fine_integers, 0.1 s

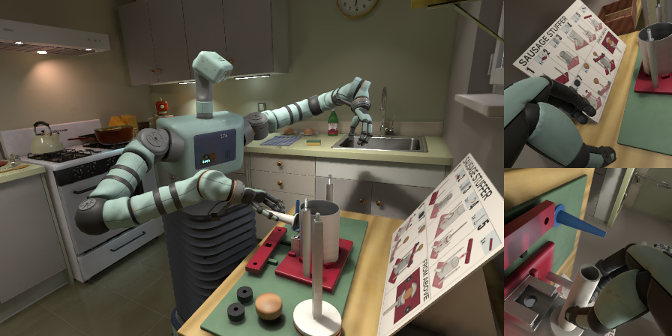R 499 -74 118, 83 26 -50, -30 96 0, 16, tips 13 22 104, 18 51 105, 4 50 105. L 508 300 262, -15 -31 -94, -91 42 0, 39, tips 13 -13 104, 18 -65 106, 4 -65 105. Base. Camera 976 -551 448, -74 61 -28, 65 76 -6
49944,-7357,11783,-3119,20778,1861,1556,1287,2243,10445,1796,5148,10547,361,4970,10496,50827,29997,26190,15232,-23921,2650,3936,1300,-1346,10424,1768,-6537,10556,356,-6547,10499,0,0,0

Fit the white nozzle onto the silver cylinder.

50238,-7346,11403,-3165,20677,1886,22,1384,3143,10245,1694,4394,10316,408,4762,10399,50879,30052,26145,15226,-23912,2654,3986,1309,-1321,10424,1763,-6607,10551,361,-6613,10494,6,-5,-1
